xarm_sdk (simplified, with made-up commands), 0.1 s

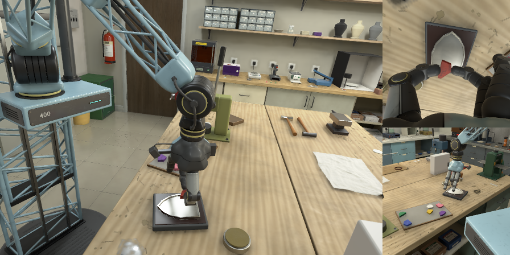R 717 3 76, -5 4 -100, -70 71 6, 22, tips 0 -24 158, 30 110 168, 0 21 160, -30 110 168. Camera 1003 -482 509, -47 79 -39, 84 53 7
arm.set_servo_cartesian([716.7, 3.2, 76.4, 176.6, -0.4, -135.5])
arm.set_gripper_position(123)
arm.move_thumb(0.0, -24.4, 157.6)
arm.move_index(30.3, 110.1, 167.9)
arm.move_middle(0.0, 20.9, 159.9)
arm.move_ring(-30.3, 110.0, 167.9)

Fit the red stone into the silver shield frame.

arm.set_servo_cartesian([728.2, -13.0, 63.9, 176.8, -0.2, -130.6])
arm.set_gripper_position(40)
arm.move_thumb(0.0, -23.0, 156.9)
arm.move_index(30.3, 110.1, 167.8)
arm.move_middle(0.0, 18.7, 158.5)
arm.move_ring(-30.3, 110.1, 167.9)
